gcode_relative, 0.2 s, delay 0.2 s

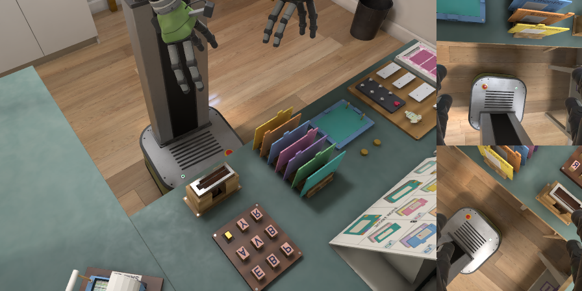R 362 -126 293, 27 29 -92, 74 -68 0, 126, tips 18 -74 147, 18 74 147, -18 74 147, -18 -74 147. L 347 160 257, 28 -21 -94, 10 -97 24, 126, tips 18 74 147, 18 -74 147, -18 -74 147, -18 74 147. Base. Camera 897 -406 805, -50 31 -81, 52 86 1

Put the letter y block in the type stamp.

T1 G91 G1 X0.8 Y0.4 Z-0.2
T2 G91 G1 X0.8 Y0.4 Z-0.3
M100 (base) 25.0 4.0 6.3
